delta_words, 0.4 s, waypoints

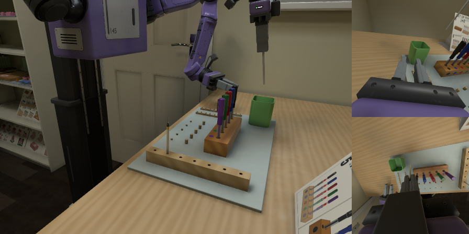R 251 47 671, 21 98 4, -42 13 -90, 5. L 238 224 887, 73 20 -65, -67 0 -75, 24. Base. Camera 333, 1 37 93, 100 -2 0

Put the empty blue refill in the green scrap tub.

R right 45 down 26 away 83 tipright 3 close 5 L right 0 B500500500
